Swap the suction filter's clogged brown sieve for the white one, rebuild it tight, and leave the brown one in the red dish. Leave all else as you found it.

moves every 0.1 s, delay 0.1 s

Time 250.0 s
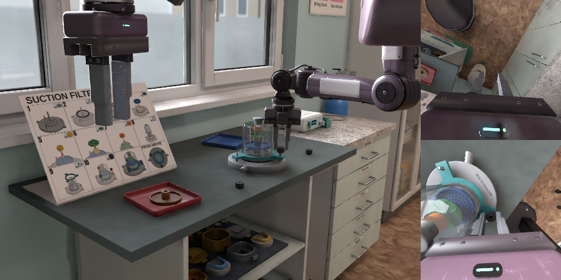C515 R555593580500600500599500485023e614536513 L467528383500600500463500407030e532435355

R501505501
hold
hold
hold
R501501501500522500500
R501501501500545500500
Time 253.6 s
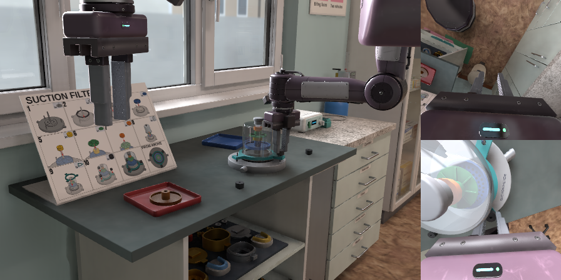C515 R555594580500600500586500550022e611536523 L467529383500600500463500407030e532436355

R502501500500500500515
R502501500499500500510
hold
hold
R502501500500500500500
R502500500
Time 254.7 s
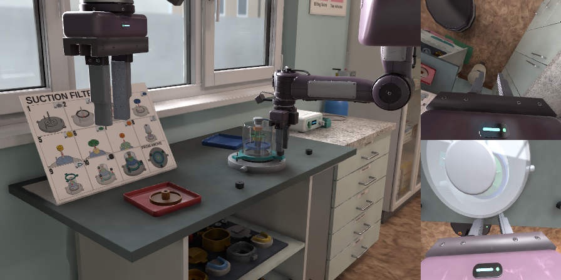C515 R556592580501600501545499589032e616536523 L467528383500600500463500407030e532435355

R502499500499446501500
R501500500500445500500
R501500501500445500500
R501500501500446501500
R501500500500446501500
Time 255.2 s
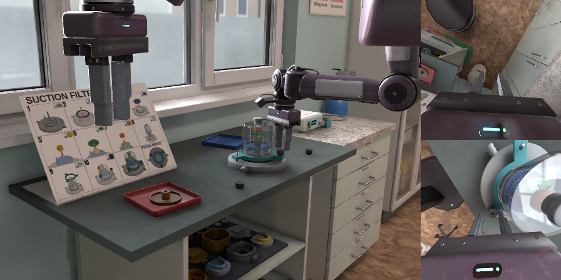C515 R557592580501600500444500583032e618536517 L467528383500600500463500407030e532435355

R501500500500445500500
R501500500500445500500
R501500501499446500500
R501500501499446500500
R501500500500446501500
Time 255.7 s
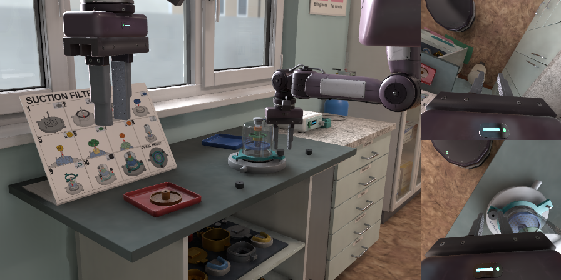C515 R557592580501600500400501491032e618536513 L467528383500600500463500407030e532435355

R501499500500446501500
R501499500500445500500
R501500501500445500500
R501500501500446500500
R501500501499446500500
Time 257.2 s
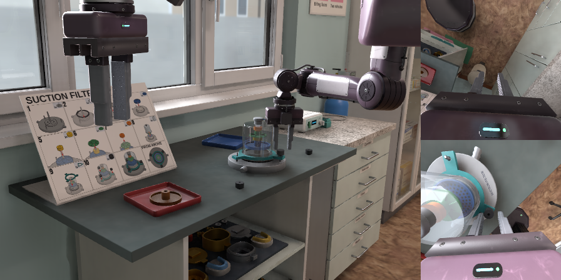C515 R557592580500600500599500513032e605536515 L467528383500600500463500407030e532435355

R499503502500445500500e503500507
R498507502499446500500e506500511
R500507502499458500500e504500511
R501503501500480501500e501500507
hold
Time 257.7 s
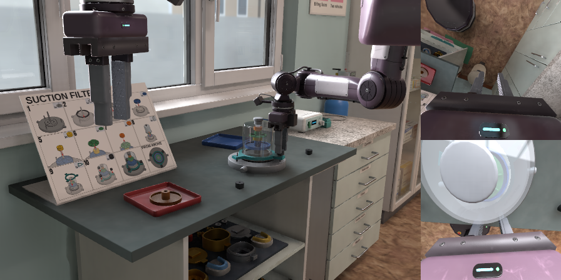C515 R556594580500600500549500587032e607536519 L467528383500600500463500407030e532435355

hold
hold
R501500501500501500480
hold
hold
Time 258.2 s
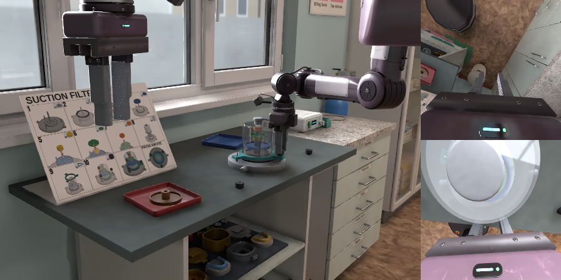C515 R556594580500600500550500587032e607536519 L467528383500600500463500407030e532435355

hold
hold
hold
R502499501500512500500
R502499501500533500500
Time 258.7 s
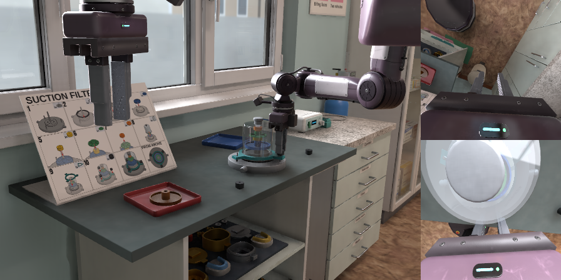C515 R555594580500600500552500585023e607536519 L467528383500600500463500407030e532435355

R502499501500547500500
R502499501500551500500
R502499501500552500500
R502499501500552500500
R502499501500552499500
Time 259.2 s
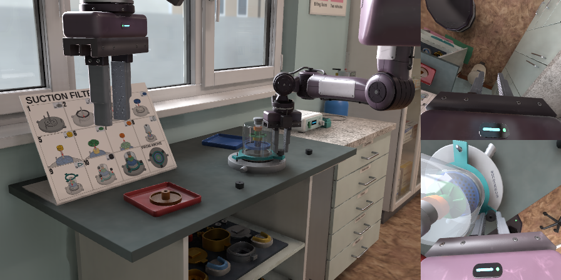C515 R555594580500600500600500502023e611536515 L467529383500600500463500407030e532435355

R502500501500552499500
R502500501500552500500
R502500501500552500500
R502500501500552499500
R502500501500552500500
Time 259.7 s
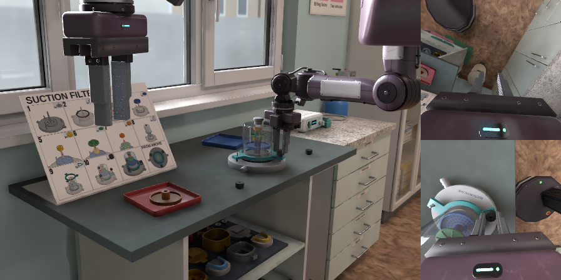C515 R555594580500600500563501422023e614536513 L467529383500600500463500407030e532435355

R502500501499551500500
R502499501499551500500
R502499501500551500500
R502500501500551500500
R502500501500552500500
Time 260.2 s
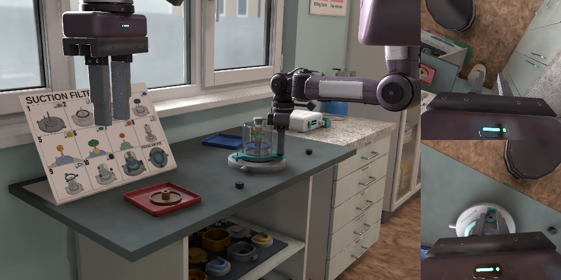C515 R555594580500600500469500405023e617536513 L467528383500600500463500407030e532435355

R502500501499552500500
R502500501499551500500
R502499501500551500500
R502499501500552500500
R502499501500552500500
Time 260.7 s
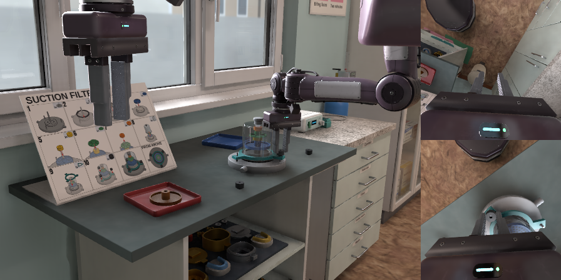C515 R555595580500600500401500485023e616536516 L467529383500600500463500407030e532435355

R502499501500551500500
R502500501500551500500
R502499501500551500500
R502499501500551500500
R502499501499551500500
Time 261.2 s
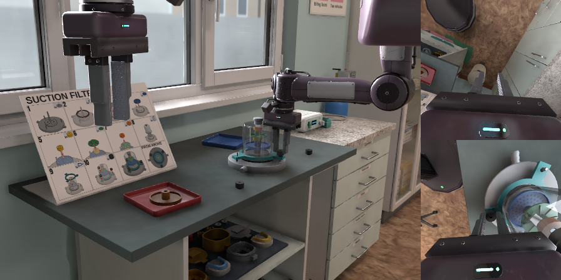C515 R555595580500600500434500575023e613536520 L467529383500600500463500407030e532435355

R502499501499551500500
R502499501500552500500e496500508
R502500501500552499500e500500504
R502499501500551499500e501500502
R502499501500551500500e500500503
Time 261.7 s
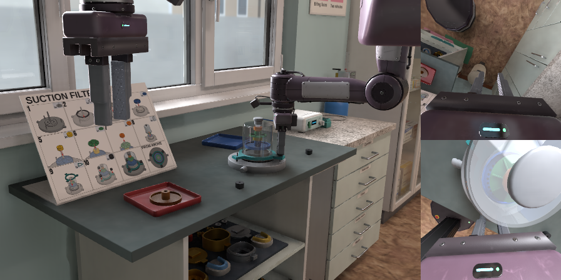C515 R555595580500600500518500598023e612536522 L467528383500600500463500407030e532435355

R502499501500551500500e500501504
R502499501500551500500e500500503
R502499501500539500500
R502499501500518500500
Re501500501
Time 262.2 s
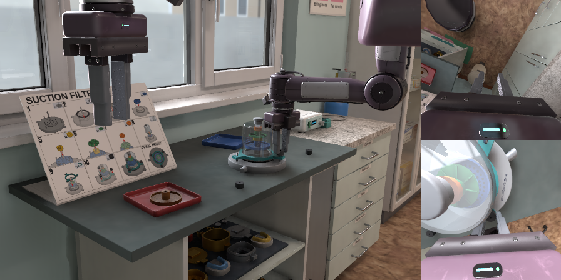C515 R555595580500600500586500550023e611536523 L467528383500600500463500407030e532435355

hold
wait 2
R502499501500499500514
R502499501500499500509
hold
hold
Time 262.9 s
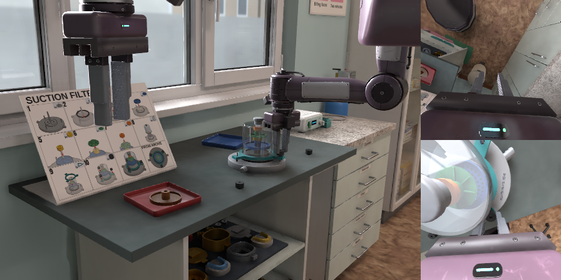C515 R555595580500600500587500550023e612536522 L467529383500600500463500407030e532435355

hold
hold
R501498500499487500500
R502494500499465500500
R503493499500450500500
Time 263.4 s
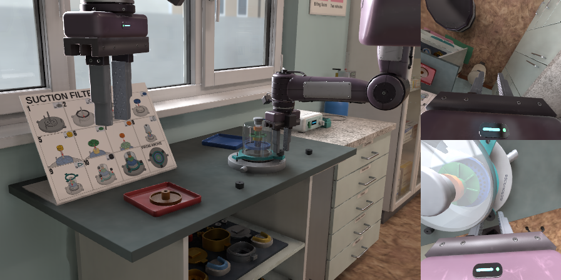C515 R556594580500600500578500563032e613536523 L467529383500600500463500407030e532435355

R504495499500445501500
R503497499500445501500
R501499499500445501500
R501500501500445500500
R501500501500446500500
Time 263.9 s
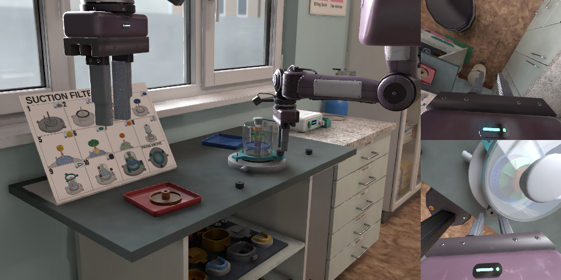C515 R557592580500600500473500596032e618536518 L467529383500600500463500407030e532435355

R501500501500446500500
R502500500499446501500
R502500500499446501500
R501500500500445500500
R501500500500445500500
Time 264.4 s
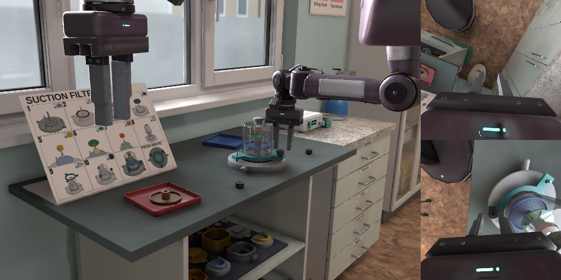C515 R557592580500600500403500523032e618536513 L467528383500600500463500407030e532435355

R501500501500446500500
R501499501500446501500
R501499500499445501500
R501500500500445500500
R501500501500446500500
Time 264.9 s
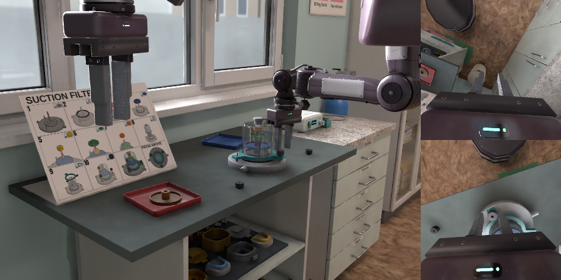C515 R557592580500600500425500433032e616536511 L467528383500600500463500407030e532435355

R501500501500446500500
R501500500500446500500
R501500500500445500500
R500499501499445500500e485501505
R501500501499446500500
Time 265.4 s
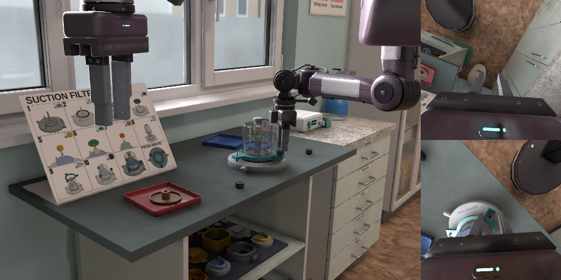C515 R557592580500600500532500405032e611536513 L467528383500600500463500407030e532435355

R501500500500446501500
R501500500500446501500
R501500500500445500500
R501499501500445500500e491499505
R502499501500446500500e496499502
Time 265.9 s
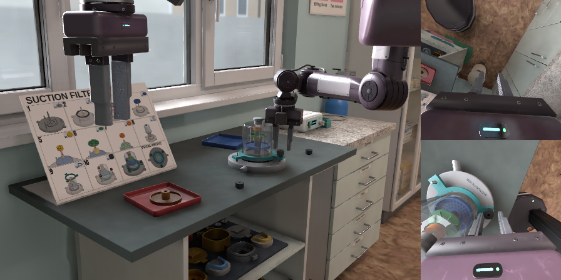C515 R557592580500600500598500482032e606536515 L467528383500600500463500407030e532435355

R501500501500446500500e499500502
R499501501500445500500e500500504
R498504501500445500500e502500507
R499507502500446500500e505501511
R500507502500458500500e506500510
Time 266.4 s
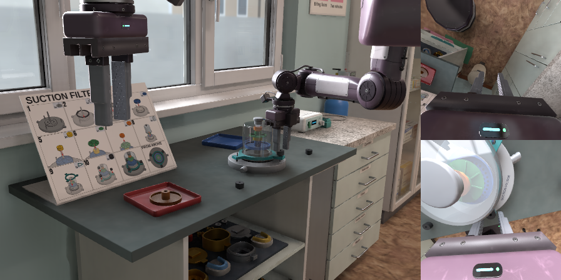C515 R556593580500600500572500570032e606536517 L467529383500600500463500407030e532435355

R500503501499480501500e503500505
hold
hold
hold
R501500501500500500480
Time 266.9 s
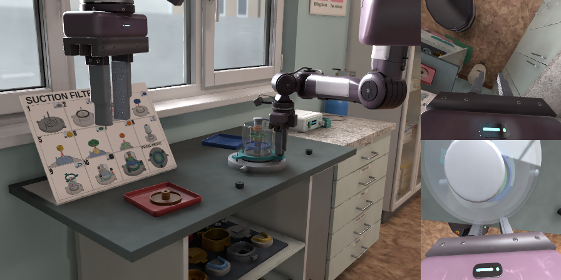C515 R556595580500600500549500587032e607536519 L467529383500600500463500407030e532435355

hold
hold
hold
R502499501
hold
R502499501500513500500
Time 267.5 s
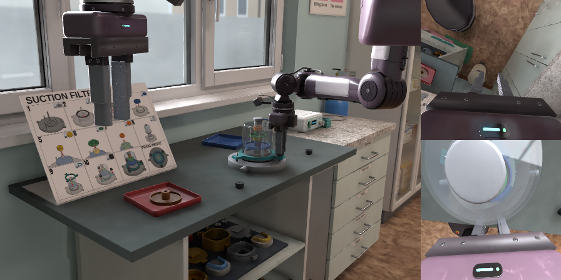C515 R555595580500600500549500587024e607536519 L467529383500600500463500407030e532435355

R502499501500534500500
R502499501500548500500
R502499501500552500500
R502499501500553499500
R502499501500553499500
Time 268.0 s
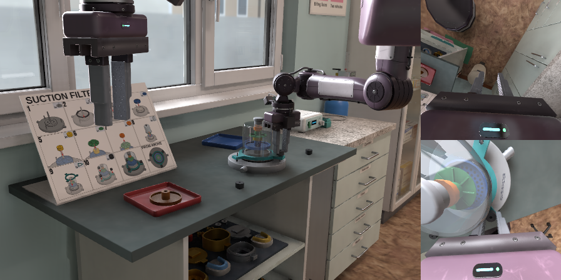C515 R555595580500600500595501530024e611536515 L467529383500600500463500407030e532435355

R502499501500553499500
R502499501500553499500
R502499501500552499500
R502499501500552499500
R502499501500553499500
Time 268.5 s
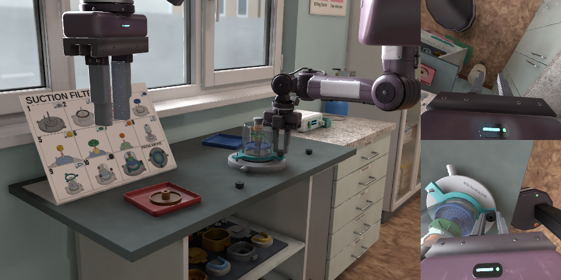C515 R555595580499600500581501442024e614536513 L467529383500600500463500407030e532435355

R502499501500553499500
R502499501500552499500
R502499501499552500500
R502499501499552500500
R502499501500552500500
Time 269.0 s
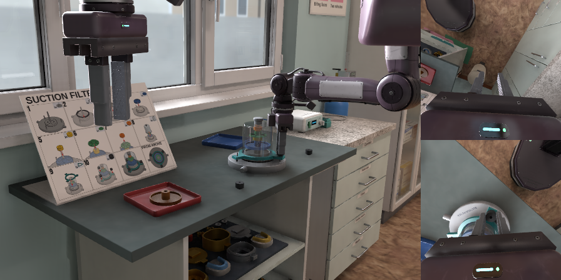C515 R555595580500600500492500400024e616536513 L467529383500600500463500407030e532435355

R502499501500552500500
R502499501499552500500
R502499501499553500500
R502499501500553500500
R502499501500552500500
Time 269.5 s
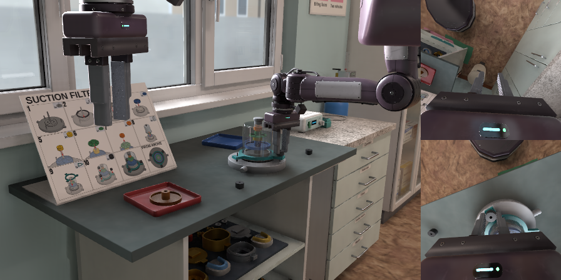C515 R555595580500600500411500454024e616536515 L467529383500600500463500407030e532435355

R502499501500552500500
R502499501500553500500
R502499501500553500500
R502499501500552500500e490501515
R502499501500552500500
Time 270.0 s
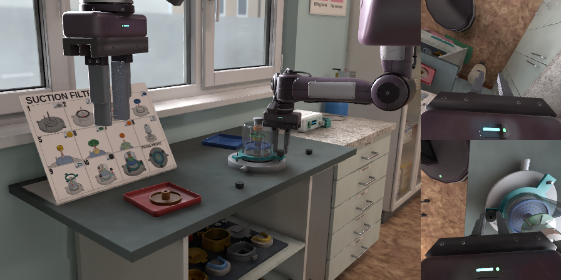C515 R555595580500600500415500552024e614536519 L467529383500600500463500407030e532435355

R502499501499552500500e494500509
R502499501499552500500e498500503
R502499501499553500500e499500504
R502499501500553499500e500500504
R502499500500552499500e501500504
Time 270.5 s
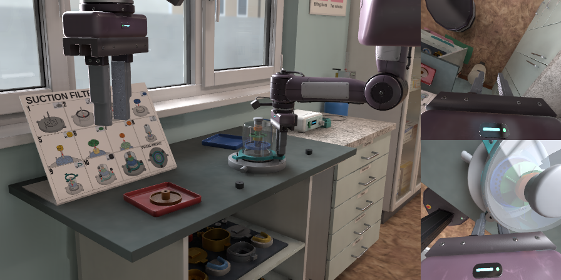C515 R555595580499600500499500600024e611536522 L467529383500600500463500407030e532436355

R502499500500552500500e500500504
R502499500499553500500e501501503
R502499500499552500500e500500502
R502499500500540500500
R502500500500519500500
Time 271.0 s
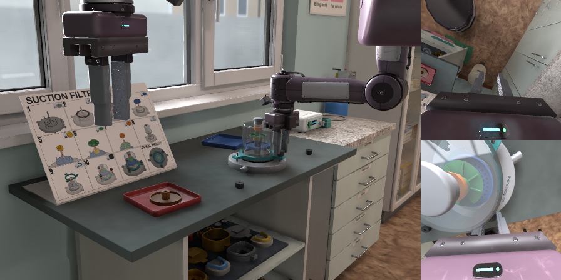C515 R555595580500600500585500553024e611536522 L467528383500600500463500407030e532435355

hold
R501500500499500499500
hold
hold
R501500500500500500514
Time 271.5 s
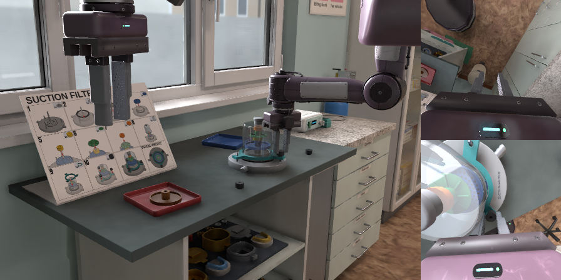C515 R556595580500600500593500538024e611536523 L467528383500600500463500407030e532435355

R501500500500500500508
hold
hold
hold
hold
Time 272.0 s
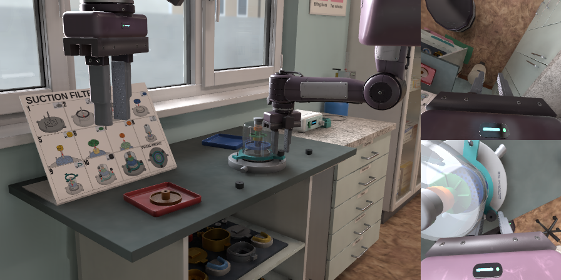C515 R555595580500600500593500538034e610536523 L467528383500600500463500407030e532435355

R502493501500499500500e509500506
R503482501500498500500
R507480498500491500500
R512486494499481500500
R509494488499470500500
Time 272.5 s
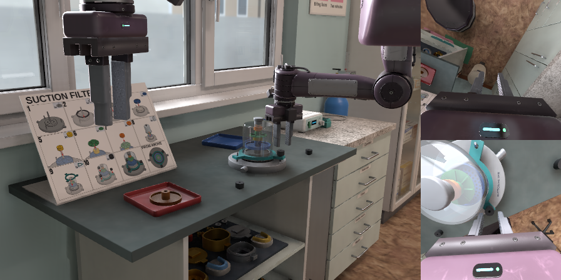C515 R557588580500600500588499547032e618536528 L467528383500600500463500407030e532435355

R500500483500460501500
R489504479500452501500
R480506476500448500500
R476507475500446500500
R476507476500445500500
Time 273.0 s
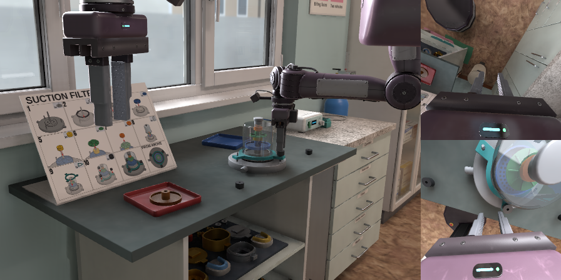C515 R551590567501600500510500599032e622536521 L467529383500600500463500407030e532435355

R476507475499446501500
R476507474499446501500
R475506474500445501500
R475506475500446501500
R476507475499446500500
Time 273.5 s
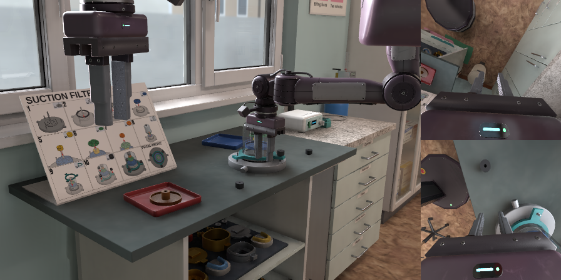C515 R536594553500600501418500557032e618536519 L467528383500600500463500407030e532435355

R476507475499446500500
R476506475500446501500
R476506475500447501500
R480505479499455500500
R485503485499467500500
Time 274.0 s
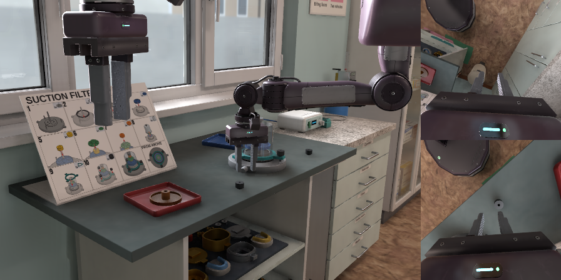C515 R522598539501600500408501461032e611536520 L467528383500600500463500407030e532435355

R492502491499479501500
R498501496
R501500500500499500500
hold
R501499501
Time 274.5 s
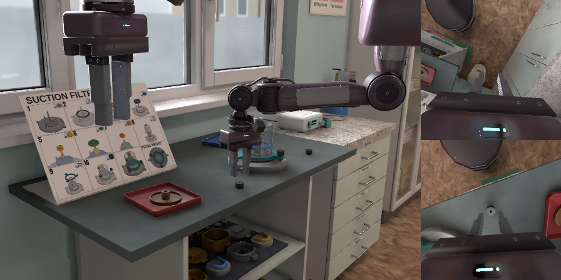C515 R520599537501600500417501444032e609536521 L467528383500600500463500407030e532435355

hold
hold
R502508500500500501504
R502517500
R502517500
R501512500
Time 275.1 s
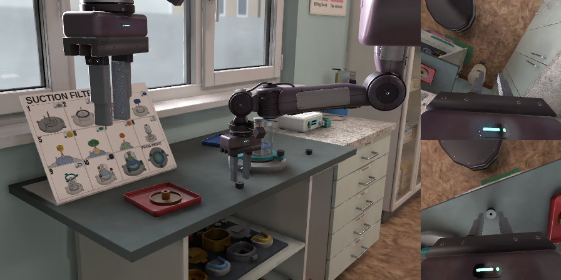C515 R520604536500600500417500444036e609536521 L467528383500600500463500407030e532435355

R501506500
hold
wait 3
R501500501500500500476
hold
hold
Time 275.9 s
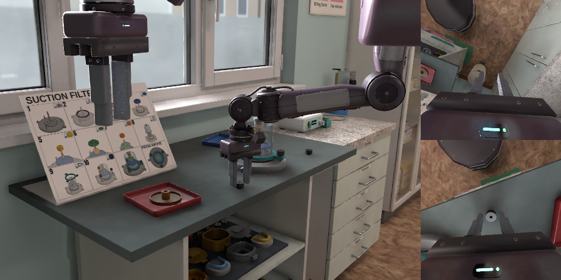C515 R520606536500600500417500444036e608536521 L467528383500600500463500407030e532435355

hold
hold
hold
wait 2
R501489502500496500500
R501479506500489500500
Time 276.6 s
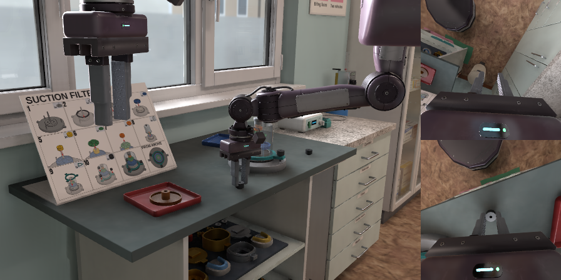C515 R520604537500600500418500442022e609536521 L467528383500600500463500407030e532435355

R500479514499473500500
R499483522499457500500
R498486525500449500500
R498488526500447500500
R498489527500447500500
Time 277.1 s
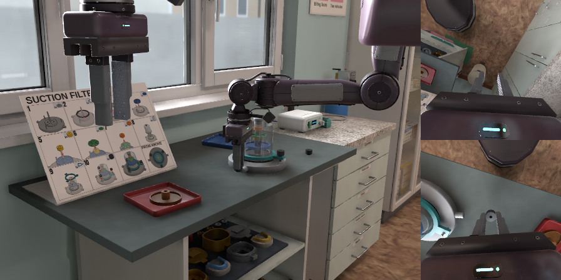C515 R519595548500600500484500401022e604536522 L467528383500600500463500407030e532435355

R499490526500447500500
R499490526500446500500
R498490527500446500500e474495512
R498490527500446500500e472493514
R499489527500446500500e474492515
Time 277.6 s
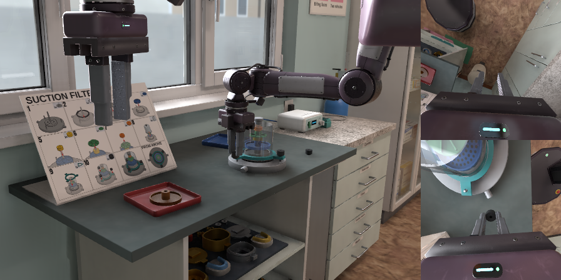C515 R518590561500600500570500429022e595535525 L467528383500600500463500407030e532435355

R499489526500446500500e479492514
R500490526500446500500e485493512
R504491524500446500500e491496509
R507493522500449500500e496498507
R509495516500458500500e500499504
